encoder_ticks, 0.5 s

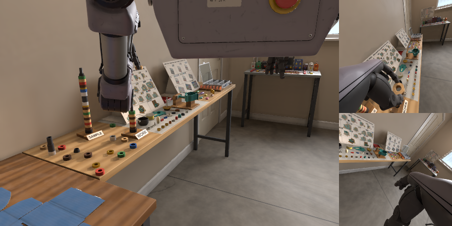R joints -39 132 134 17 -36 119, 465 -290 305, 0 0 -100, 100 0 0, 96, tips 15 -12 123, 26 105 124, 5 106 125, -16 106 122, -40 102 103. L joints 30 10 116 21 -105 30, 559 257 335, 3 -37 -93, -98 -19 4, 15, tips 15 -26 124, 22 -66 125, 5 -45 63, -12 -43 56, -28 -40 51. Torso joints 518. Base. Camera -470 116 445, 95 1 -30, 0 -100 -2
1602,3552,3572,2247,1640,3398,96,15,-12,123,26,105,124,5,106,125,-16,106,122,-40,102,103,2386,2160,3369,2289,849,2388,15,15,-26,124,22,-66,125,5,-45,63,-12,-43,56,-28,-40,51,518,0,0,2048

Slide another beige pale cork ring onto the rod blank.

1603,3552,3573,2248,1640,3397,96,15,-12,123,26,105,124,5,106,125,-16,106,122,-40,102,103,2469,2242,3217,2372,917,2362,1,16,-32,123,22,-60,124,5,-45,66,-12,-42,59,-28,-39,54,518,0,0,2048
